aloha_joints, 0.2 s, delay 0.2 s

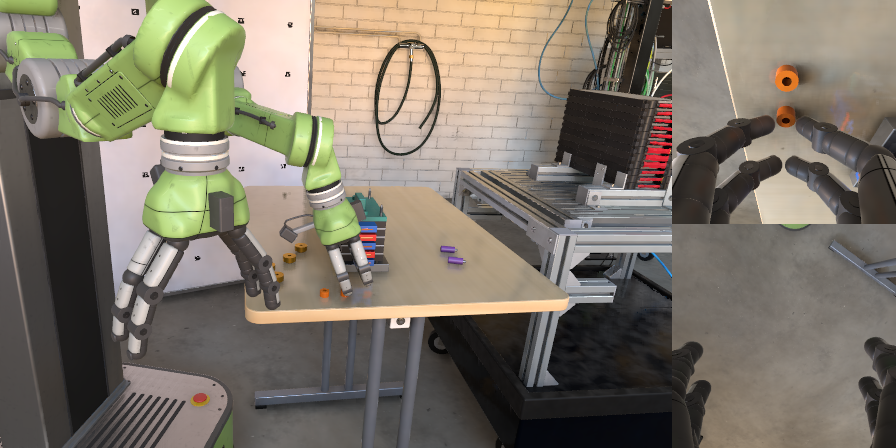R joints 34 -20 74 56 124 142 38, 411 -423 839, 0 0 -100, 61 79 0, 126, tips 18 -74 147, 18 74 147, -18 74 147, -18 -74 147. L joints -40 4 52 31 9 -91 -2, 530 -77 727, 33 11 -94, -32 95 0, 16, tips 18 17 146, 18 -15 146, -18 -9 144, -18 9 144. Torso joints 662. Base. Camera 606 -846 1099, -14 93 -33, 98 17 5
[-0.691, 0.071, 0.902, 0.546, 0.163, -1.597, -0.034, 0.13, 0.018, 0.017, 0.146, 0.018, -0.015, 0.146, -0.018, -0.009, 0.144, -0.018, 0.009, 0.144, 0.598, -0.352, 1.295, 0.981, 2.168, 2.485, 0.661, 1.00, 0.018, -0.074, 0.147, 0.018, 0.074, 0.147, -0.018, 0.074, 0.147, -0.018, -0.074, 0.147, 0.662, 0.000, 0.000, 0.000]

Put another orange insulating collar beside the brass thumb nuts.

[-0.641, -0.150, 1.224, 0.684, 0.309, -1.882, -0.026, 0.20, 0.018, 0.021, 0.146, 0.018, -0.021, 0.146, -0.018, -0.020, 0.147, -0.018, 0.019, 0.146, 0.598, -0.353, 1.296, 0.982, 2.168, 2.485, 0.660, 1.00, 0.018, -0.074, 0.147, 0.018, 0.074, 0.147, -0.018, 0.074, 0.147, -0.018, -0.074, 0.147, 0.662, 0.000, 0.000, 0.000]
